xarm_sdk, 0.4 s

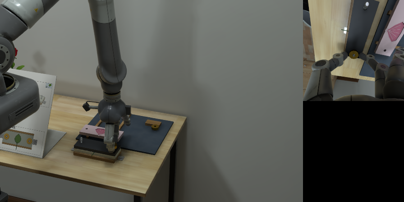R 452 -137 826, 0 0 -100, 94 34 0, 34, tips 0 -30 175, 30 121 160, 0 27 178, -30 123 158. Camera -827 -979 1801, 78 42 -47, 48 -88 2
arm.set_servo_cartesian([452.4, -136.7, 826.1, 180.0, 0.0, 110.1])
arm.set_gripper_position(188)
arm.move_thumb(0.0, -29.8, 175.4)
arm.move_index(30.3, 121.4, 159.9)
arm.move_middle(0.0, 27.1, 178.0)
arm.move_ring(-30.3, 123.3, 158.3)

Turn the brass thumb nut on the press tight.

arm.set_servo_cartesian([451.7, -136.0, 822.8, 180.3, -0.4, 150.7])
arm.set_gripper_position(137)
arm.move_thumb(0.0, -25.8, 175.3)
arm.move_index(30.3, 124.6, 157.0)
arm.move_middle(0.0, 22.1, 178.0)
arm.move_ring(-30.3, 124.5, 157.3)
